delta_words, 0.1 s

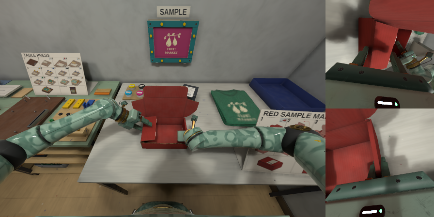R 126 546 316, 1 82 58, 100 -1 -1, 9. L -92 476 320, 66 75 8, 75 -65 -7, 63. Base. Head 0 47. Camera 1375, 0 73 69, 100 0 0

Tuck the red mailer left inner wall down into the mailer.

R left 1 down 2 tipaway 0 close 2 L right 1 down 9 near 1 tipnear 1 tipleft 8 close 3 B500500500
